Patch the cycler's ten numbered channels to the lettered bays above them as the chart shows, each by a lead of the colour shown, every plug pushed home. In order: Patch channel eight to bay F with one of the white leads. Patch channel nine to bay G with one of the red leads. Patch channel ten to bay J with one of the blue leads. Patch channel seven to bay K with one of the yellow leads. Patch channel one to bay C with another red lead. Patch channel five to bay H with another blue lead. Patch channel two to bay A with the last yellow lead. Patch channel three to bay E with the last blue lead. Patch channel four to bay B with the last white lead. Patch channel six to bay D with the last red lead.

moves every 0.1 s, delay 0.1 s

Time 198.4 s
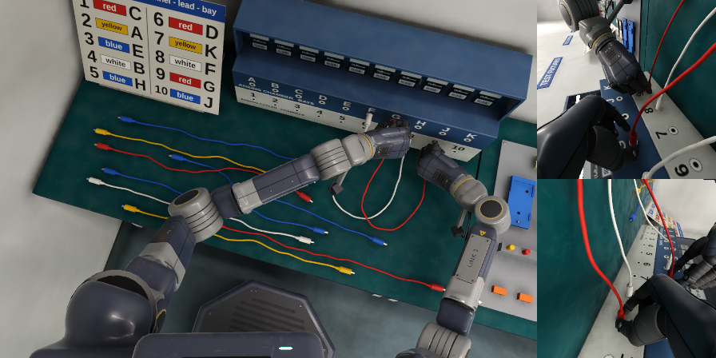C574 R598775345522556580404496529000t517536624i516556626m507545563r490543556l478542551e581749230 L570754353530555578406504534013t515473624i515433625m506456574r490460566l479461559e459740301

Re521486494
Re521484495
Re520483496 L499499500
Re519482498
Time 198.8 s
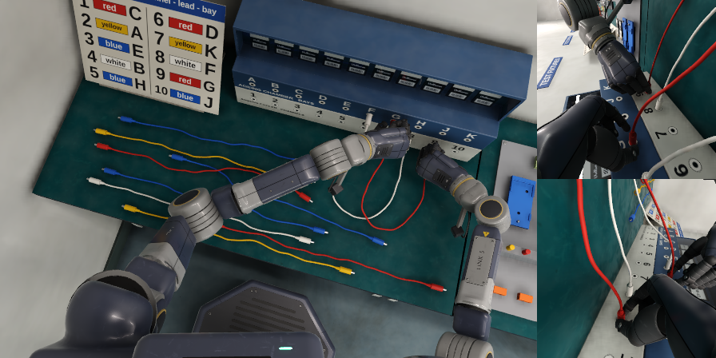C574 R598775345522556580404496529000t517536624i516556626m507545563r490543556l478542551e590743227 L570754353530555578406503534013t515473624i515433625m506456574r490460566l479461559e459740301

Rt501532484e519481499
Re518480500
Re517480501
Re516479502
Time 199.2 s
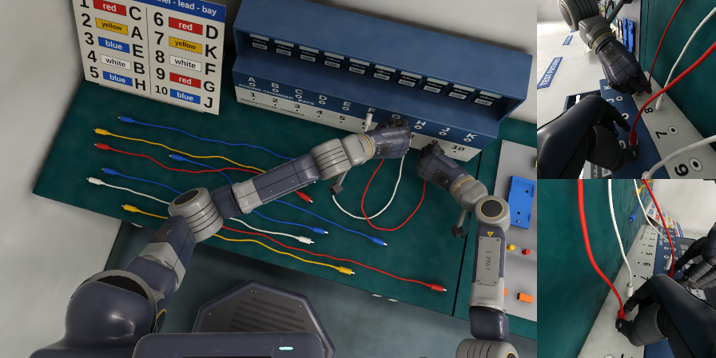C574 R598775345522556580404496529000t516536624i516556626m507545563r490543556l478542551e597736225 L570754353530555578406503534013t515473624i515433625m506456574r490460566l479461559e459740301

Re515479503
Re514479505
R502498502e512480506
Re511480506
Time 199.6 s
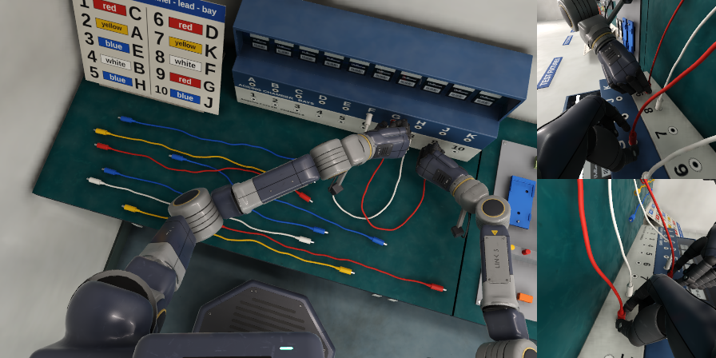C574 R598775345522556580404496529000t516536624i516556626m507545563r490543556l478542551e604727225 L570754353530555578406503534013t515473624i515433625m506456574r490460566l479461559e459740301

Re510480507
R502498501t500517494i503482493
R501498500t501500500i500499500e503493503
R500498500t500499500i500501500 L499499499
